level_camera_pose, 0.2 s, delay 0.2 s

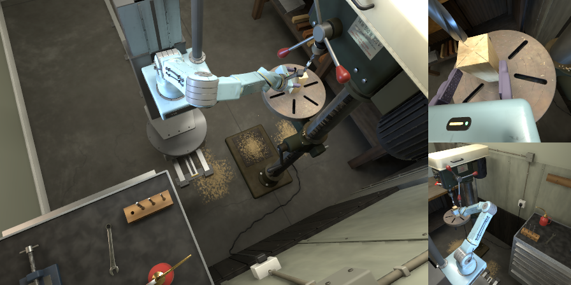R 419 951 656, 88 42 21, 23 0 -97, 72. Base. Camera 1028, 6 93 37, 100 -6 0
R605738414588542521523500403072 B500500500

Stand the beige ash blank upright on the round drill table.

R588734406588542521523500403072
